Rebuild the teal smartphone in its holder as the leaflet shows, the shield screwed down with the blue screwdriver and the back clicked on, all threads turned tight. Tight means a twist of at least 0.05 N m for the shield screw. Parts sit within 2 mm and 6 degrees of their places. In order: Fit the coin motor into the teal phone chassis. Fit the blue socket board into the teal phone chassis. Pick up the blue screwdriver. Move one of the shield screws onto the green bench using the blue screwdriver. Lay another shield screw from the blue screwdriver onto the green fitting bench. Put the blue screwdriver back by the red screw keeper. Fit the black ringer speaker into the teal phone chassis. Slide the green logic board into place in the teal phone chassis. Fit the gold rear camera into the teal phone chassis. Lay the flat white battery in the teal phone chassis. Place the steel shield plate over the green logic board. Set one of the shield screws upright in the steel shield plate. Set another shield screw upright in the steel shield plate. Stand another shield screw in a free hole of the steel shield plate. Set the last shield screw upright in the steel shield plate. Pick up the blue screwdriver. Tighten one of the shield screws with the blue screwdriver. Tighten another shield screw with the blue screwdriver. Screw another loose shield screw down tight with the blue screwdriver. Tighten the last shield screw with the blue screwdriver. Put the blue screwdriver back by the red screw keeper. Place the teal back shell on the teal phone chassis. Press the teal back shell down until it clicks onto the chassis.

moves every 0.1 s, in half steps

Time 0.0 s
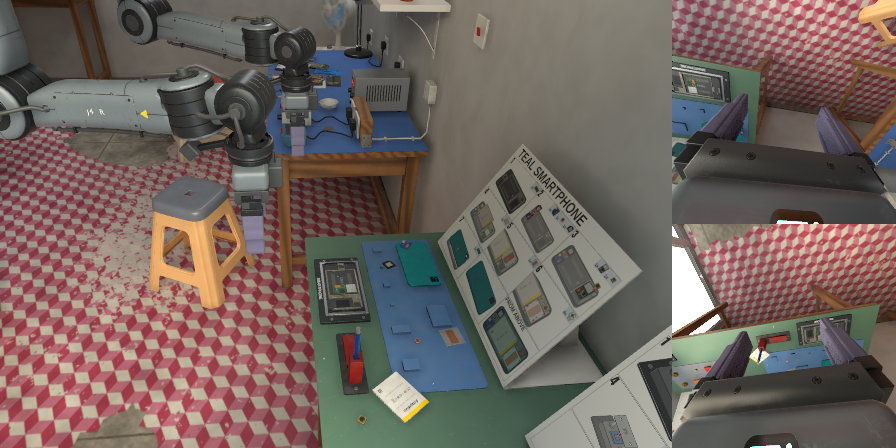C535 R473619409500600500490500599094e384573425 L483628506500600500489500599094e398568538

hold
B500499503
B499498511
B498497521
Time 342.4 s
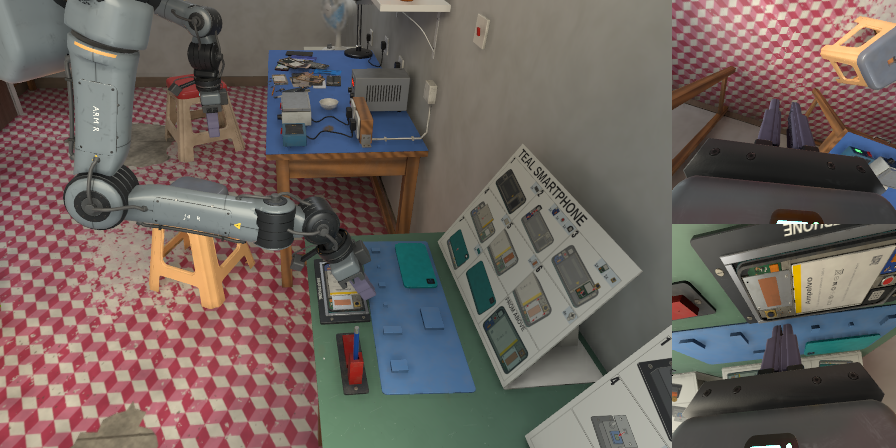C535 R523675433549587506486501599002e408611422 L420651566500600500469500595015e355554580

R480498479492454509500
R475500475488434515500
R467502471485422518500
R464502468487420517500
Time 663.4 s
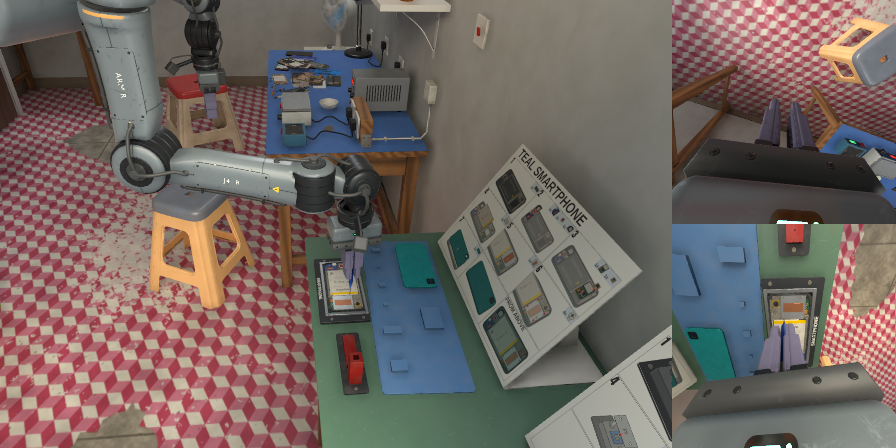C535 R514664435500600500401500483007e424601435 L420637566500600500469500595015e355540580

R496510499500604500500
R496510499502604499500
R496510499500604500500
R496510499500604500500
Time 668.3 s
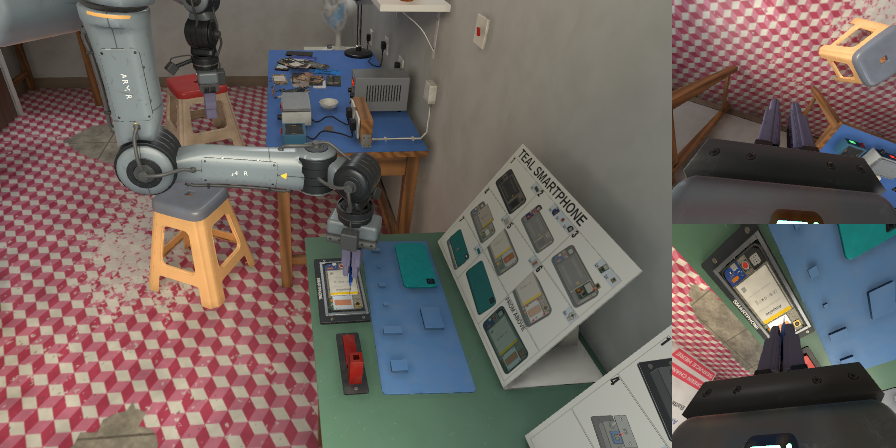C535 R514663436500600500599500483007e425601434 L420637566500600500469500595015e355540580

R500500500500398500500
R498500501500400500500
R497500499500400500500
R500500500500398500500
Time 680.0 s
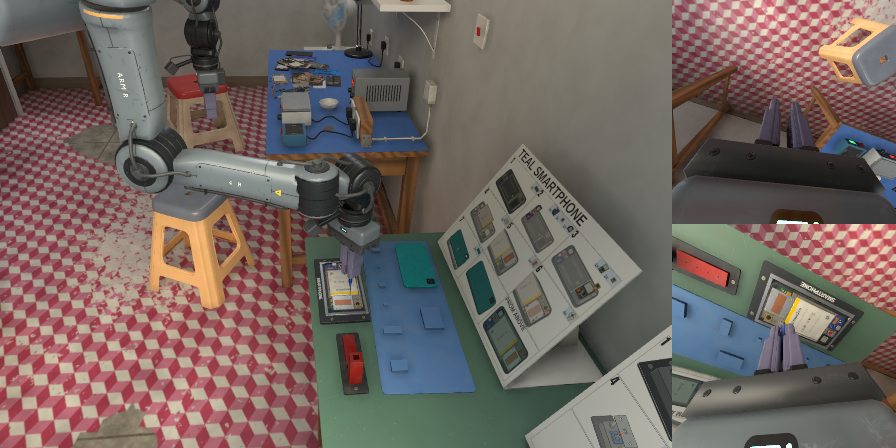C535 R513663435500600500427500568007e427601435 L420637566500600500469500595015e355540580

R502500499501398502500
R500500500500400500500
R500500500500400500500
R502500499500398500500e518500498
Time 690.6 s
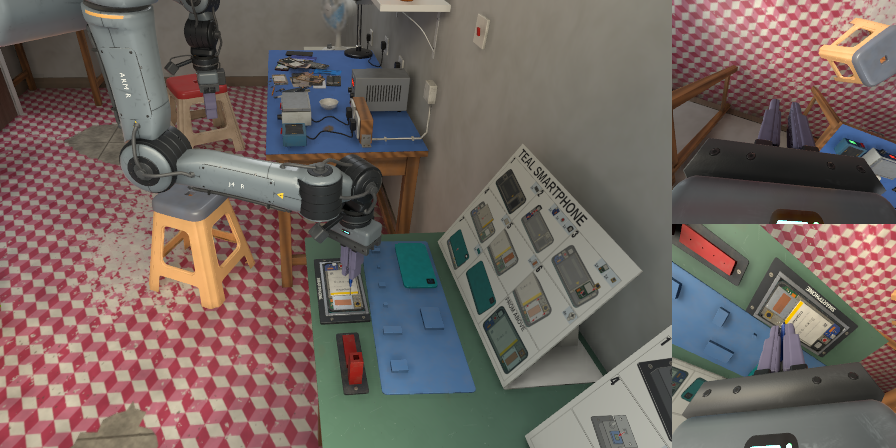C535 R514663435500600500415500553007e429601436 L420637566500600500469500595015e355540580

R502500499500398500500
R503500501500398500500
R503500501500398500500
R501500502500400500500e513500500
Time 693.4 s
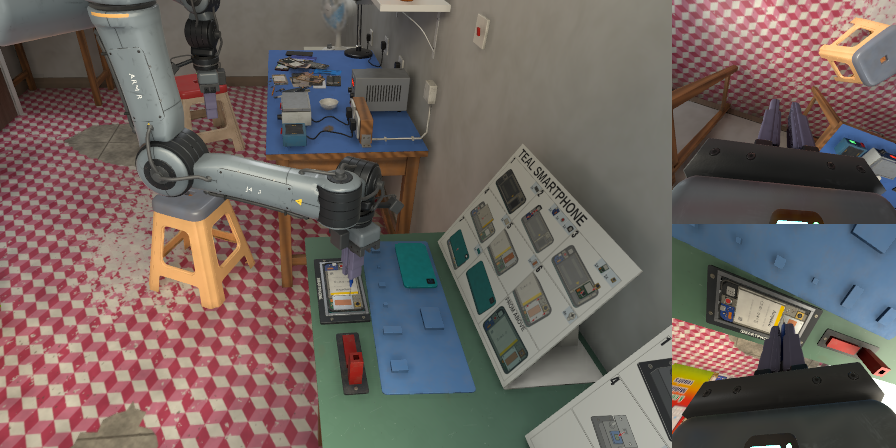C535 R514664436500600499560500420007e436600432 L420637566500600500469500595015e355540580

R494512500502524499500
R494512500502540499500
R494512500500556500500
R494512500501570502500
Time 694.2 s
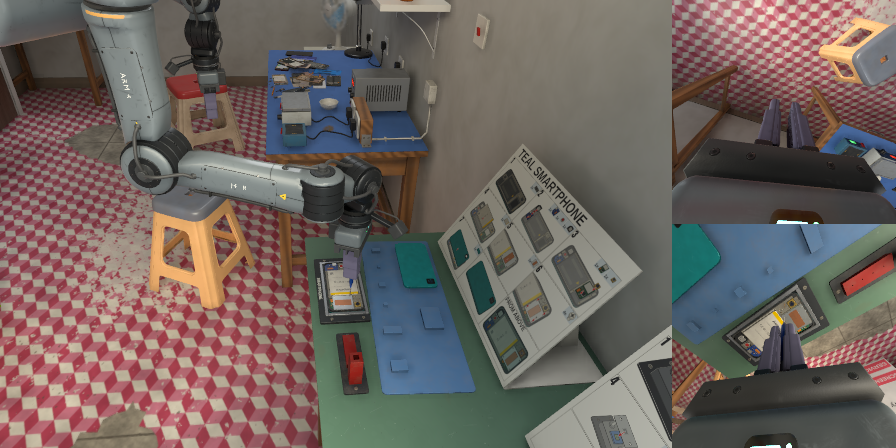C535 R514664435500600499460500408007e429601434 L420637566500600500469500595015e355540580

R494512500501600502500
R494512500501600502500
R493512498500600500500
R493512498502600499500
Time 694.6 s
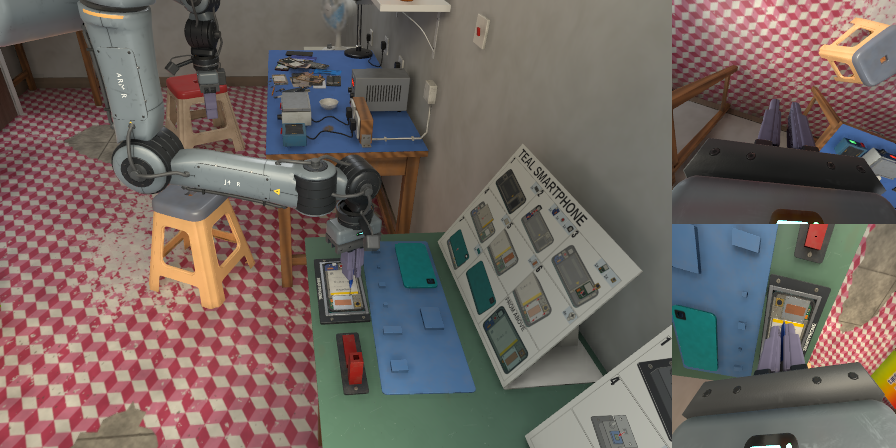C535 R514664435501600500408500461007e425601435 L420637566500600500469500595015e355540580

R493512498503602501500
R494512500501600502500
R492512501499600503500
R492512501501602502500
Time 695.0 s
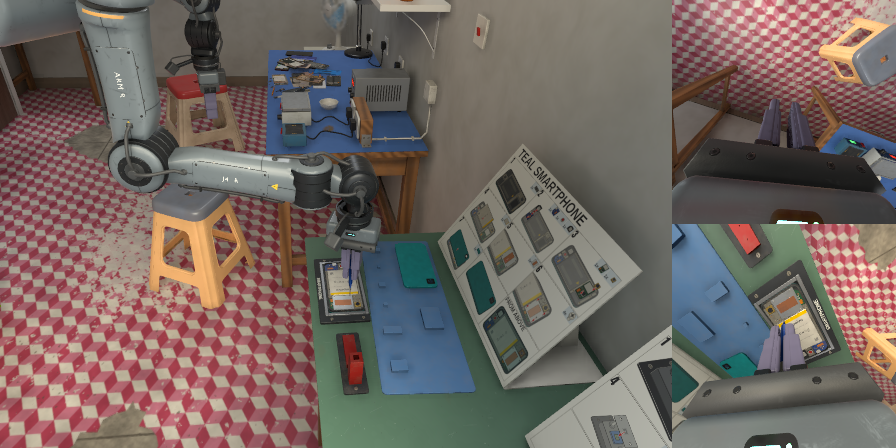C535 R513664435500600500406500535007e423601435 L420637566500600500469500595015e355540580

R492512501500602500500
R492512503501600502500
R492512503501598502500
R492512503501588502500
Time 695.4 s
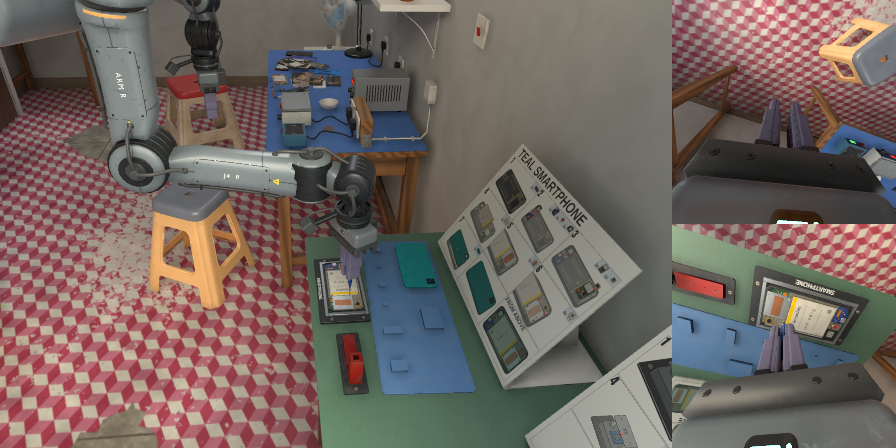C535 R513664435501600500455500589007e423601435 L420637566500600500469500595015e355540580

R492512501501574502500
R494512500501554502500
R494512502501534502500
R494512502501518502500
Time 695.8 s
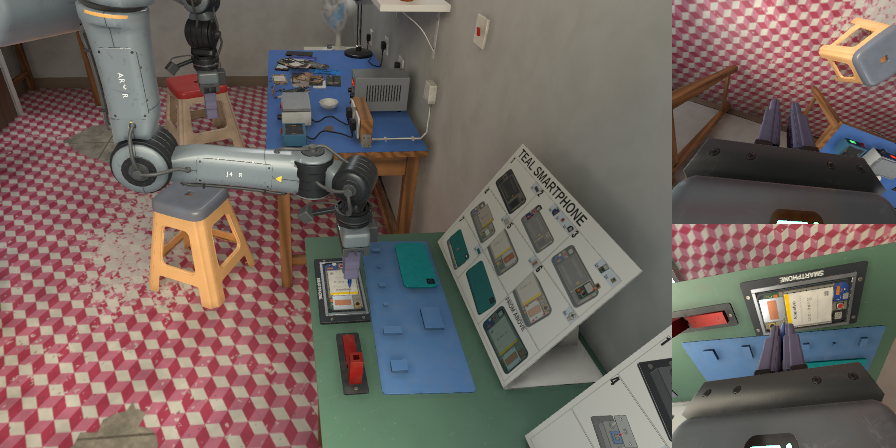C535 R513664435500600500488500599007e423601435 L420637566500600500469500595015e355540580

hold
hold
hold
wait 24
R496504501e494500500
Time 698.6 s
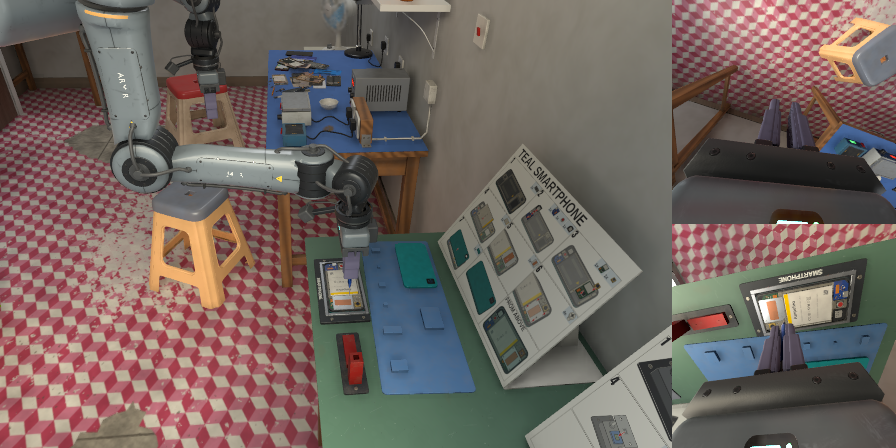C535 R513664435500600500489500599007e424601435 L420637566500600500469500595015e355540580

R500490500e495500498
R500468500e497500497
R504446499e498498494
R501438491e500498494
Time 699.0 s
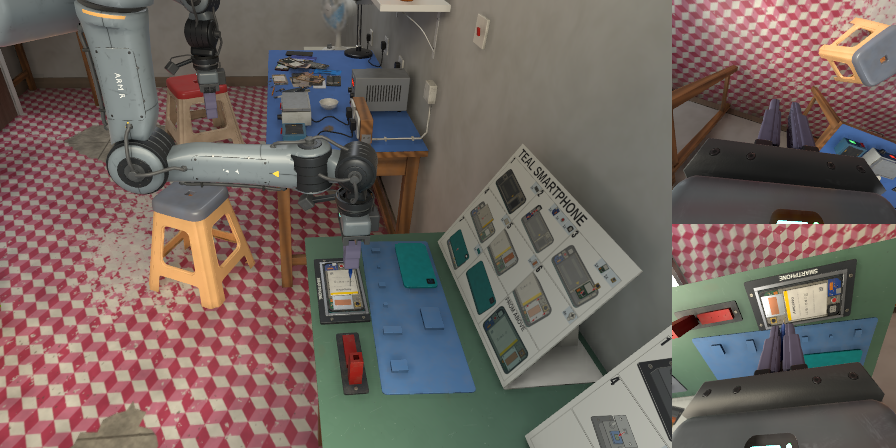C535 R513656435500600500489500599007e423601434 L420637566500600500469500595015e354540580

R500440481500504500500e502500495
R502454463500526500500e506500492
R503470446500548500500e509500490
R503484429498560501500e510500492
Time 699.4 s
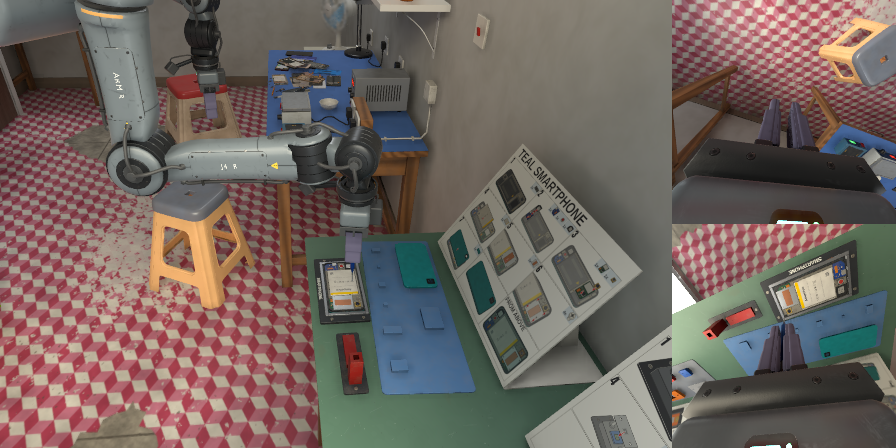C535 R514646425500600500514500599007e424601433 L420637566500600500469500595015e355540580

R503496416498568501500e514500491
R503502410500570500500e519500487
R502502408500570500500
R502502408500570500500
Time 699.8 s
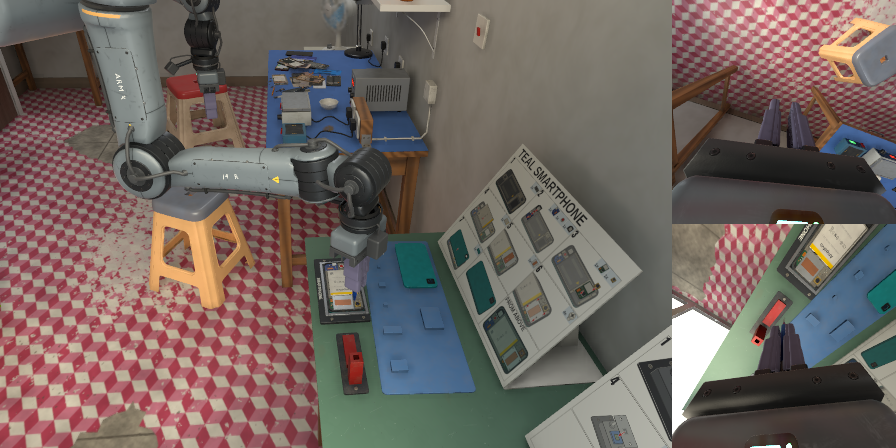C535 R514647406500600501563500577007e427601430 L420637566500600500469500595015e354540580

R502502408500568500500
R504500414498564501500
R504502425498558501500
R502512451500538500500
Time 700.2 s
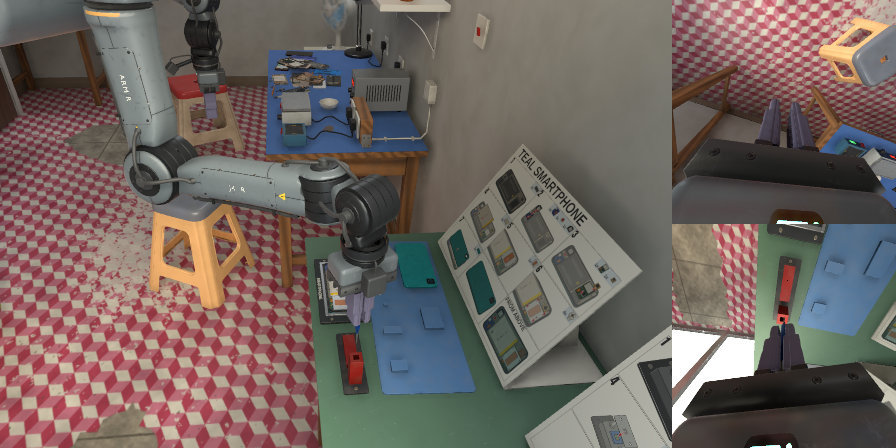C535 R515647388500600501591500540007e434600425 L420637566500600500469500595015e354540580

R499518477500518500500
R500512494
R499504498
hold
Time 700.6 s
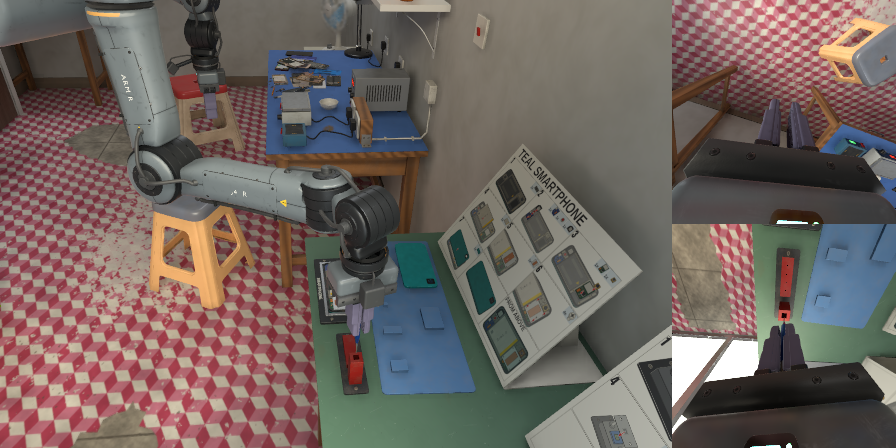C535 R514649386500600500593500536007e435600425 L420637566500600500469500595015e354540580

R500500500500500500500
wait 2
R500514500
R500528500
R500534500
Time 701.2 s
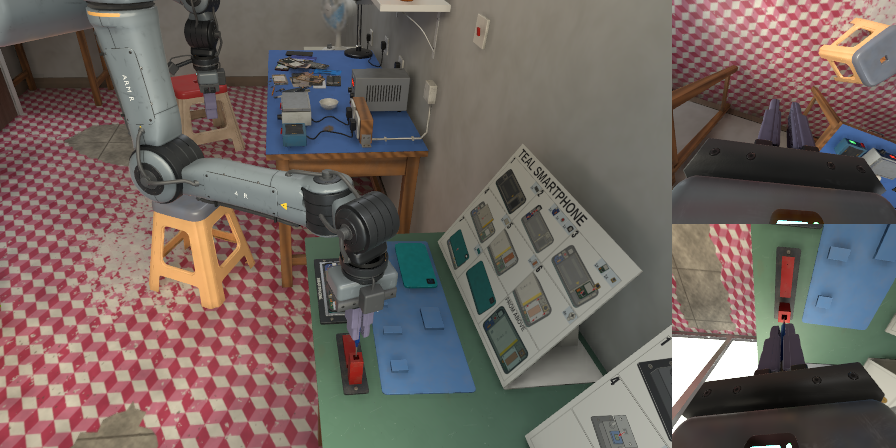C535 R515652386500600501593500536007e436600427 L420637566500600500469500595015e355540580

R500534500
R500532500
R500526500
R501516502
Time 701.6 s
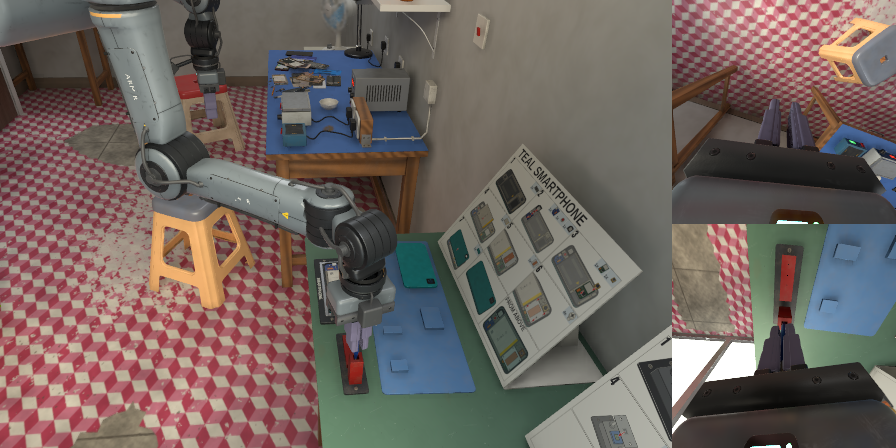C535 R515659386500600501593500536007e437600429 L420637566500600500469500595015e355540580

hold
R500500500
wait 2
R499500498
hold
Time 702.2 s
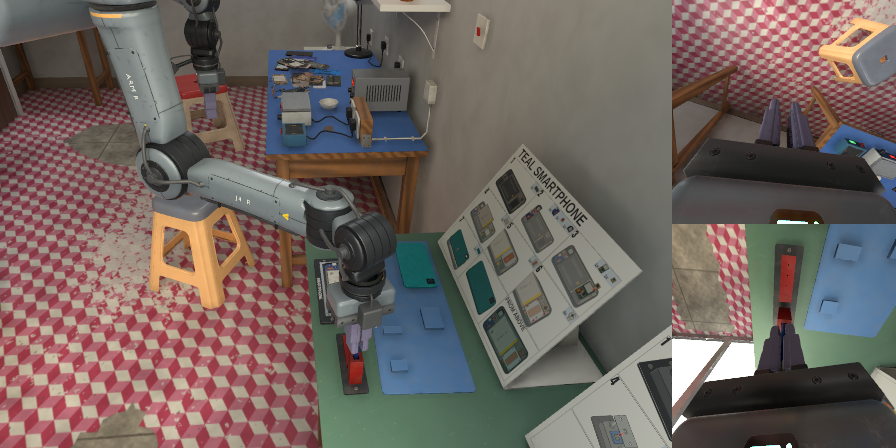C535 R515660386500600500593500536007e437600429 L420637566500600500469500595015e355540580

hold
hold
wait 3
R502506499
R502514499
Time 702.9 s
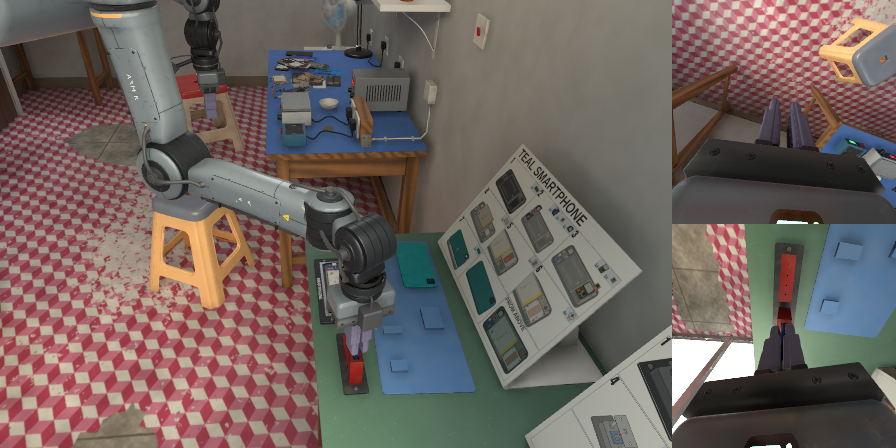C535 R515661386500600501593500536007e438600430 L420637566500600500469500595015e355540580

R500510500
hold
hold
R500508500
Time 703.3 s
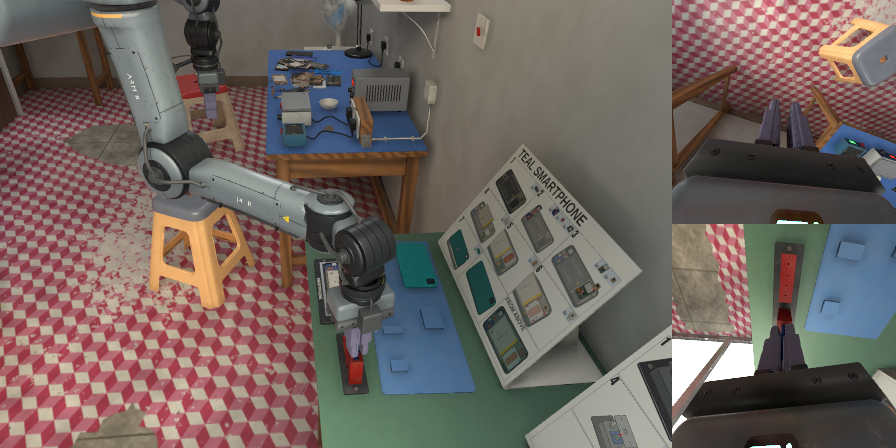C535 R515662386500600500593500536007e438600430 L420637566500600500469500595015e355540580

R500518500
R500520500
R500516500
hold
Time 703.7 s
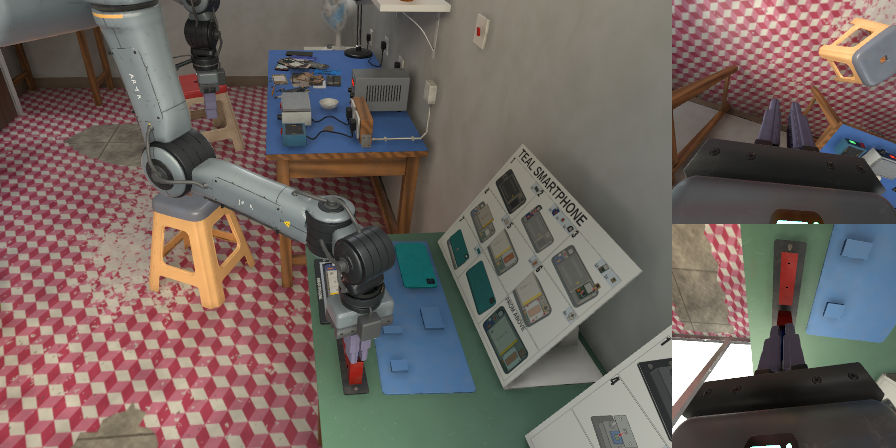C535 R515666386500600500593500536007e439600431 L420637566500600500469500595015e355540580

hold
hold
R500500500500500500539
hold
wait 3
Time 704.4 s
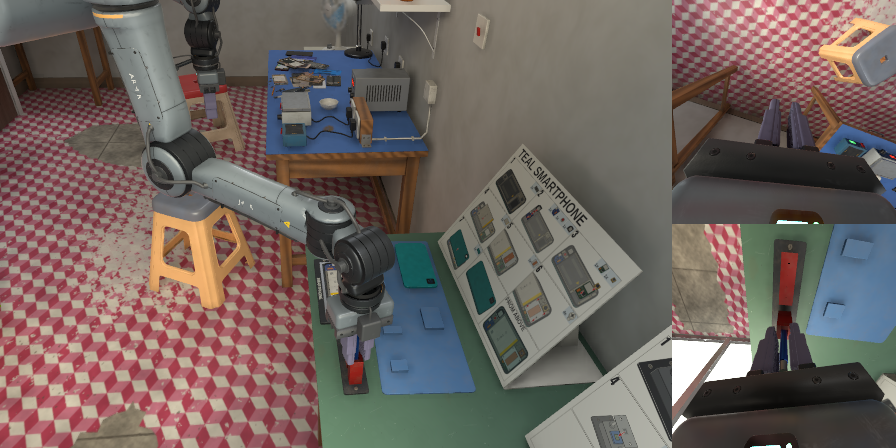C535 R515666386500600500593500536026e439600431 L420637566500600500469500595015e355540580

hold
hold
hold
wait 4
R499496504500502500500
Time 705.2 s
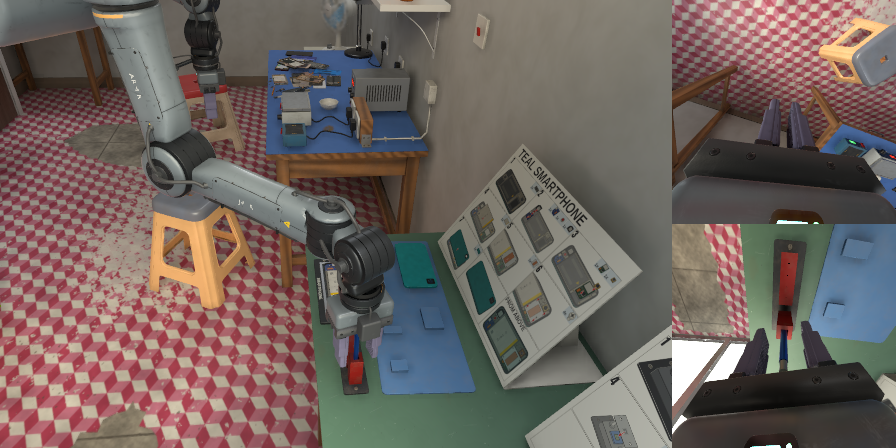C535 R515666386500600500593500536046e439600431 L420637566500600500469500595015e355540580

R500488513500508500500
R498486526500516500500
R496492544500526500500
R492500551500530500500
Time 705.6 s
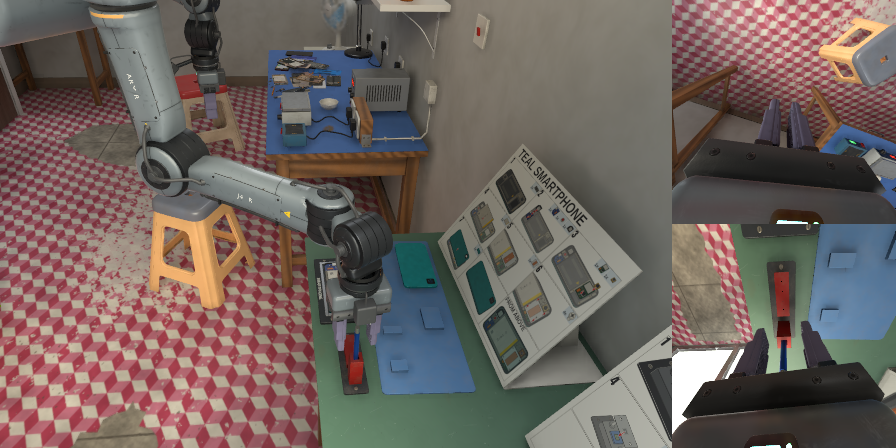C535 R514664393500600500598500521046e436601432 L420637566500600500469500595015e355540580

R494500544500526500500
R497500528500518500500
hold
hold
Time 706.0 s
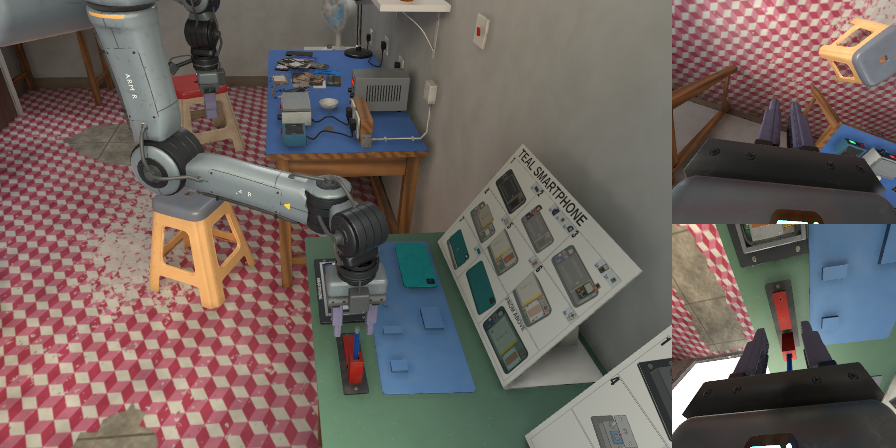C535 R513664398500600500599500510046e434601434 L420637566500600500469500595015e355540580

hold
R513504521500500500540
R526508546500502500540
R538510569500502500540
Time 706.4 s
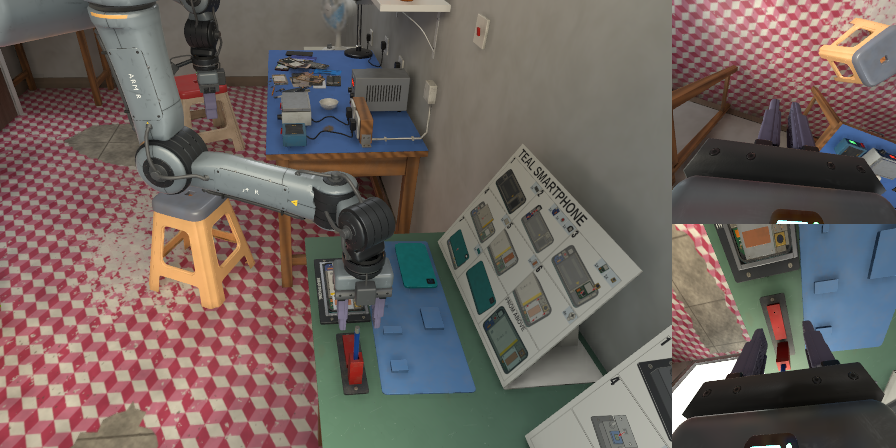C535 R517665405500600500600500510057e435601434 L420637566500600500469500595015e355540580

R546512579500502500540
R550512584500502500527
R551512588500502500500
R549514589
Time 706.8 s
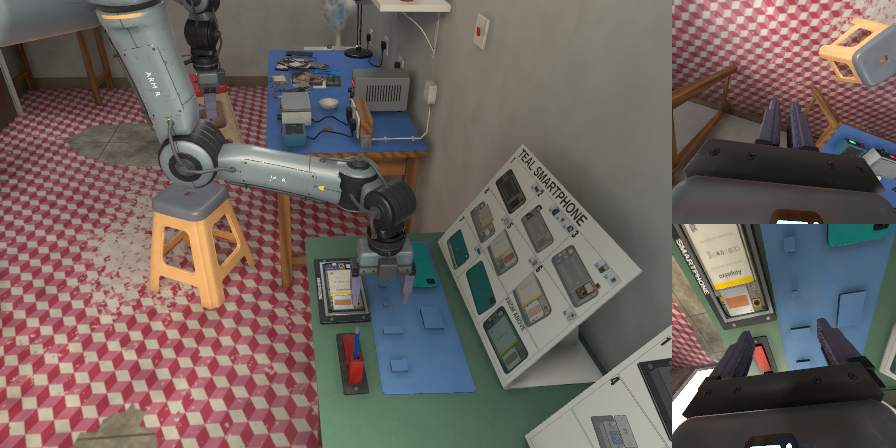C535 R529668424500600500600500508086e443600438 L420637566500600500469500595015e355540580

R549514589500502500500
R551512586
R553512586502502499500
R551512588502502499500
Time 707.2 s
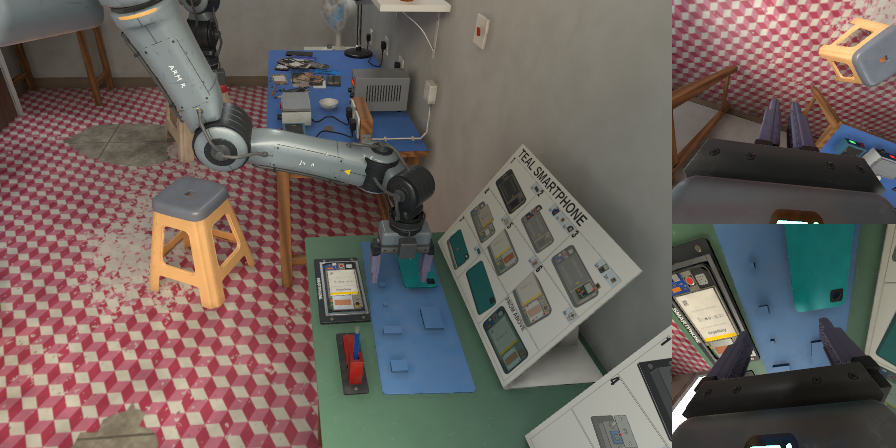C535 R540671443500600500600500506092e455596446 L420637566500600500469500595015e355540580

R549512589500502500500
R547512583500502500500
R542512574
R531510555499502498500
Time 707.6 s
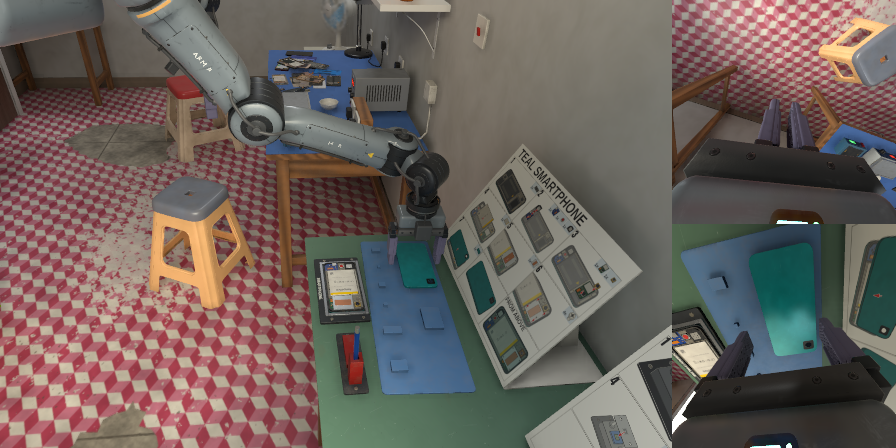C535 R550674461499600500600501505092e469588456 L420637566500600500469500595015e354540580

R519510536
R510506516
R504502505502500499500
hold
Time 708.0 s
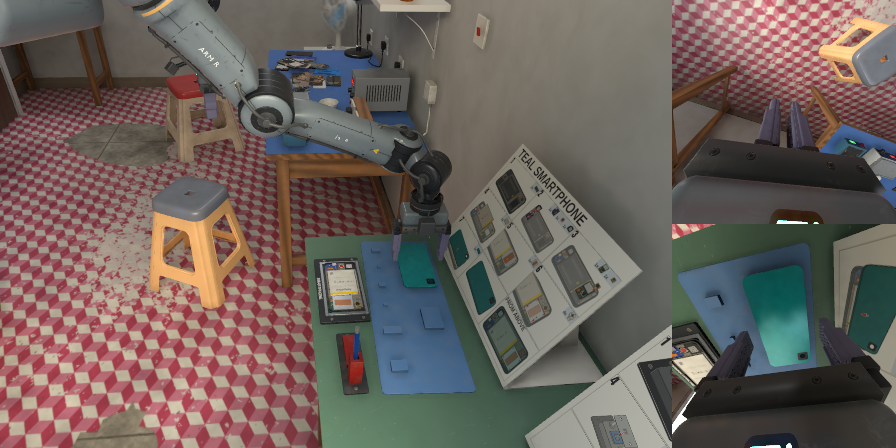C535 R552675464500600500600500505092e473584458 L420637566500600500469500595015e355540580

hold
hold
R499510498
R499522496
R499526496500498500500
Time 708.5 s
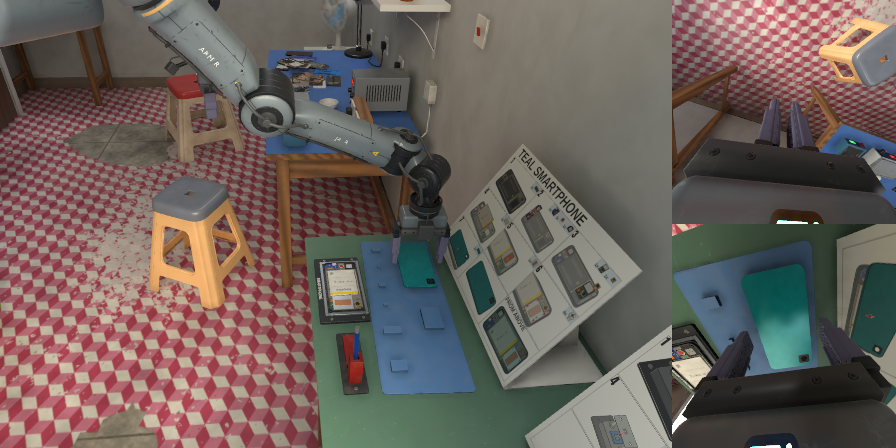C535 R552677464500600500600500504092e473584458 L420637566500600500469500595015e355540580

R497522499
R500512500
R500504500
hold
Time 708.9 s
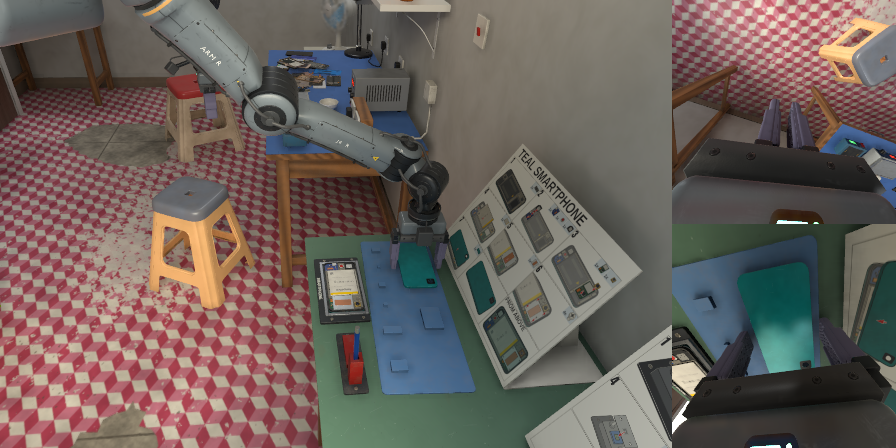C535 R552680463500600500600500505092e475583457 L420637566500600500469500595015e355540580

R498500501500500500497
hold
hold
hold
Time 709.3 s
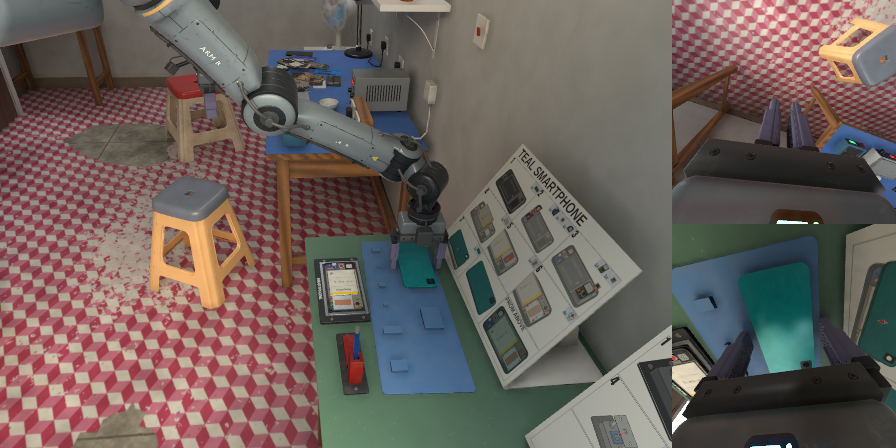C535 R551680463500600500600500505091e475583457 L420637566500600500469500595015e355540580

hold
R500500500500500500497
hold
R500500500500500500497
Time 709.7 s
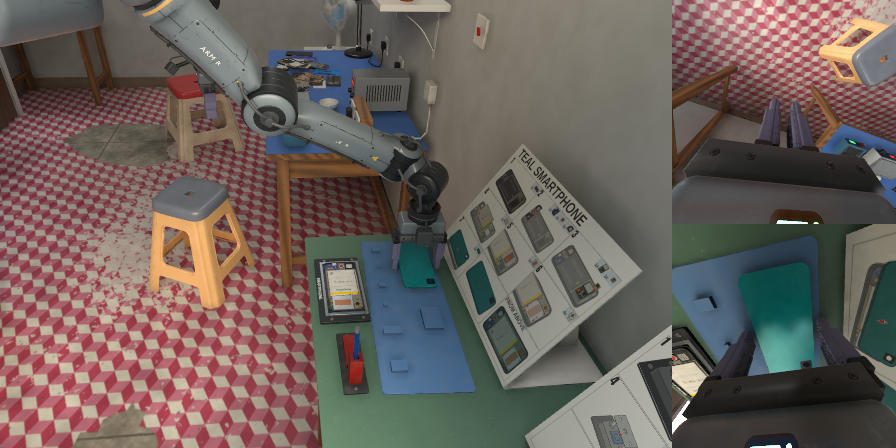C535 R551680463500600500600500505086e475583457 L420637566500600500469500595015e355540580

hold
R500500500500500500497
hold
R500500500500500500497
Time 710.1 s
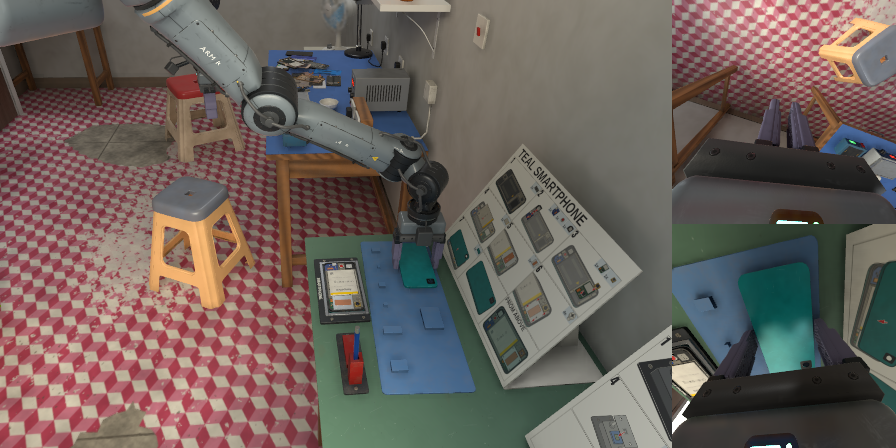C535 R551680463500600500600500505080e475583457 L420637566500600500469500595015e355540580

hold
R500500500500500500497
hold
R500500500500500500497
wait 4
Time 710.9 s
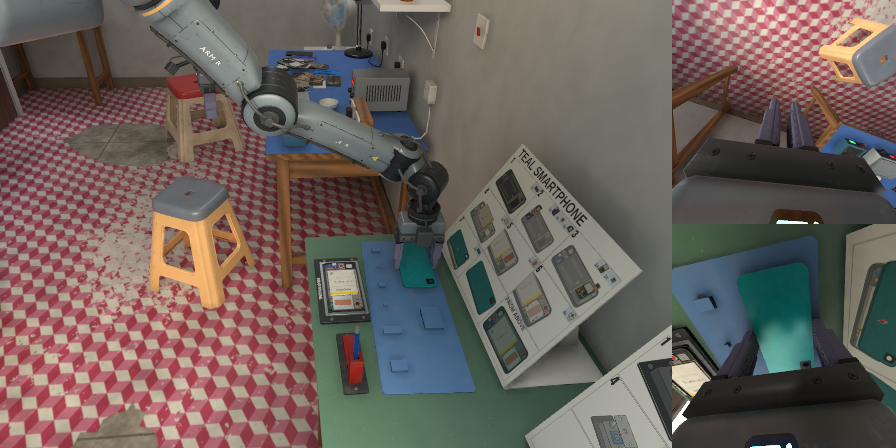C535 R551680463500600500600500505074e475583457 L420637566500600500469500595015e355540580

R499482498
R492466496
R468470486
R442482473500498500500
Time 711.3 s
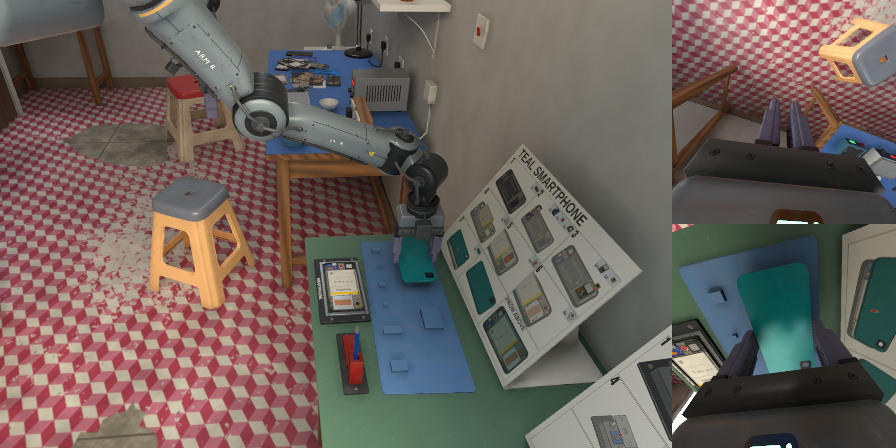C535 R549675462500600500600500505074e468587457 L420637566500600500469500595015e355540580

R424494463498496501500
R416500459
R414502460501498502500
R414502460501496502500
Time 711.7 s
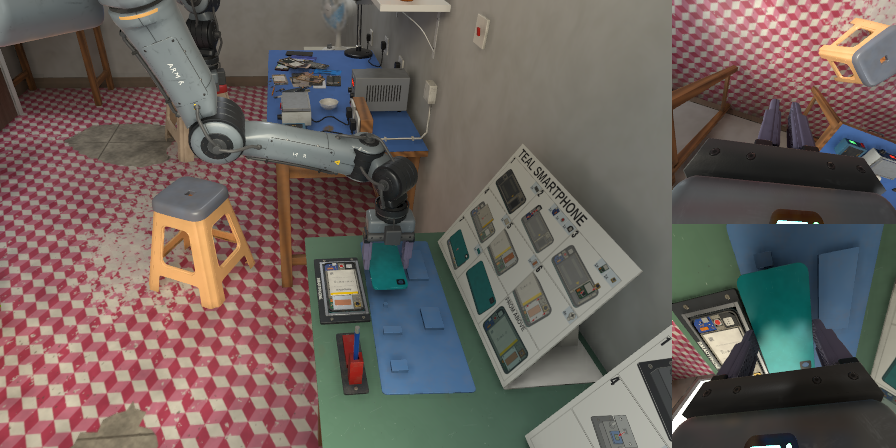C535 R531674454500600500600500508074e449597452 L420637566500600500469500595015e355540580

R416502459500496500500
R421502461
R437504469500498500500
R454506476
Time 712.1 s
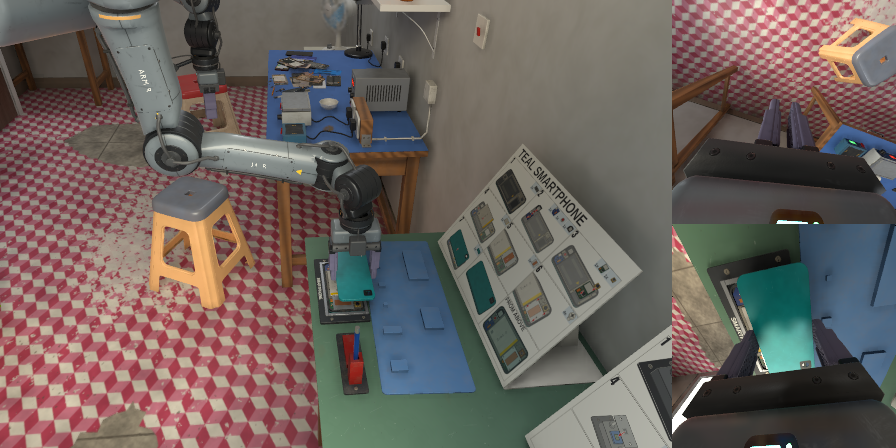C535 R514674446501600501600499510074e431600448 L420637566500600500469500595015e355540580

R472514486e473502495
R487520494e490500501
R495514498e499498504
hold
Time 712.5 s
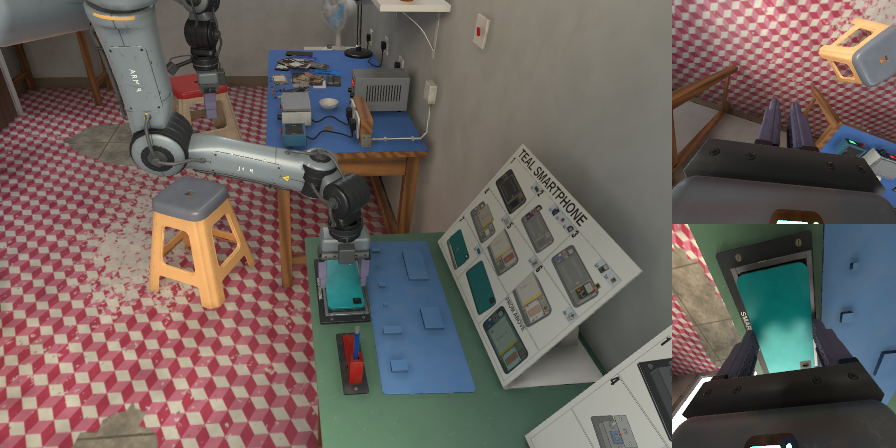C535 R510677444500600500600500510074e427600449 L420637566500600500469500595015e355540580

hold
hold
R500504500
R500508500
R501506502501500502500
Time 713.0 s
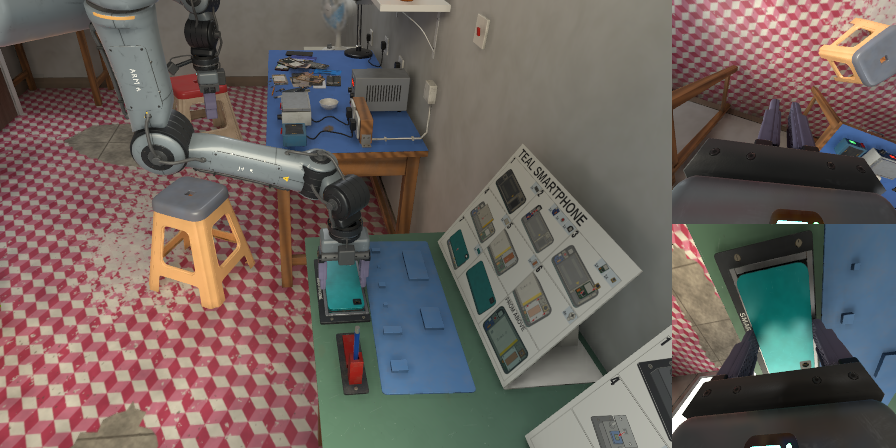C535 R510678444500600500599500510074e427600449 L420637566500600500469500595015e355540580

hold
hold
hold
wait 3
R499504498
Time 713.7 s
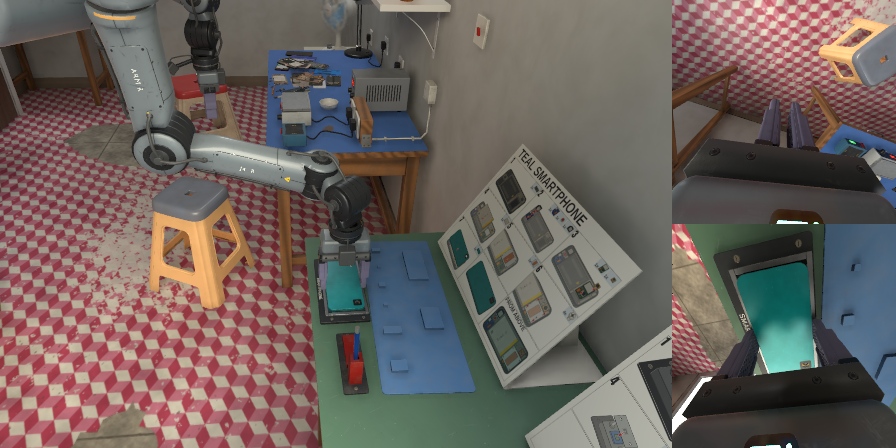C535 R510679444500600501599500510074e428600449 L420637566500600500469500595015e355540580

R500506500
R500504500
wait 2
R498502501500500500507
hold
